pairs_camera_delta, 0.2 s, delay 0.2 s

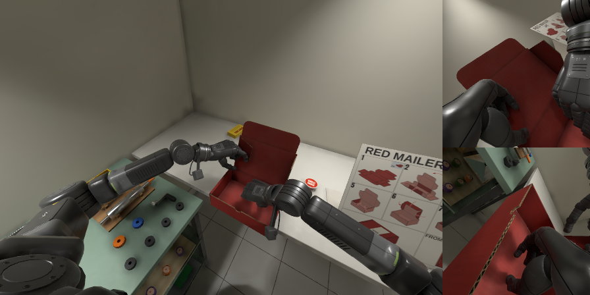R 121 203 620, 18 51 84, -86 -34 39, 19, tips 12 23 123, 15 71 124, 6 43 72, -10 41 64, -21 40 58. L 68 61 622, 54 52 66, -78 60 18, 22, tips 15 -21 124, 15 -73 125, 6 -44 74, -10 -41 66, -22 -39 59. Base. Head 22 38. Camera 1392, -1 -77 -64

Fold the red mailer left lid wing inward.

R: position x=+2 y=+9 z=+5 rotation rx=-0.9 ry=+0.2 rz=-0.1 grip=+8 thumb thumb_x=+2 thumb_y=-5 thumb_z=+1 index index_x=+0 index_y=+4 index_z=+1 middle middle_x=+0 middle_y=+0 middle_z=+0 ring ring_x=+0 ring_y=-1 ring_z=+1 little little_x=+0 little_y=+0 little_z=+0 | L: position x=-46 y=+5 z=-14 rotation rx=-0.8 ry=+2.2 rz=+6.6 grip=+3 thumb thumb_x=+0 thumb_y=+0 thumb_z=+0 index index_x=-1 index_y=-6 index_z=+0 middle middle_x=+0 middle_y=-1 middle_z=+0 ring ring_x=+0 ring_y=+0 ring_z=+0 little little_x=+0 little_y=+0 little_z=+0 | base forward=+0 left=+0 turn_left=+0.0
